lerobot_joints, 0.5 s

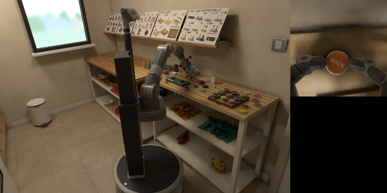R joints -62 51 -2 57 -40 63 121, 525 659 16, 45 12 -88, 39 -92 7, 38, tips 0 -34 158, 30 126 155, 0 27 161, -30 117 164. Torso joints 566. Base. Camera 3 -1243 675, 2 91 -42, 100 -5 -8
{"j1.pos": -62.4, "j2.pos": 50.8, "j3.pos": -1.9, "j4.pos": 57.3, "j5.pos": -39.9, "j6.pos": 63.4, "j7.pos": 120.8, "grip.pos": 25, "thumb_x.pos": 0.0, "thumb_y.pos": -33.9, "thumb_z.pos": 158.2, "index_x.pos": 30.3, "index_y.pos": 126.3, "index_z.pos": 155.2, "middle_x.pos": 0.0, "middle_y.pos": 27.0, "middle_z.pos": 160.9, "ring_x.pos": -30.3, "ring_y.pos": 117.0, "ring_z.pos": 163.5, "t1.pos": 566.0, "forward.pos": 0.0, "left.pos": 0.0, "turn_left.pos": 0.0}

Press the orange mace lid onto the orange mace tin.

{"j1.pos": -62.3, "j2.pos": 45.4, "j3.pos": 0.3, "j4.pos": 66.2, "j5.pos": -40.0, "j6.pos": 50.6, "j7.pos": 119.9, "grip.pos": 15, "thumb_x.pos": 0.0, "thumb_y.pos": -27.2, "thumb_z.pos": 155.4, "index_x.pos": 30.3, "index_y.pos": 126.6, "index_z.pos": 154.9, "middle_x.pos": 0.0, "middle_y.pos": 15.9, "middle_z.pos": 156.5, "ring_x.pos": -30.3, "ring_y.pos": 122.2, "ring_z.pos": 158.4, "t1.pos": 566.0, "forward.pos": 0.0, "left.pos": 0.0, "turn_left.pos": 0.0}
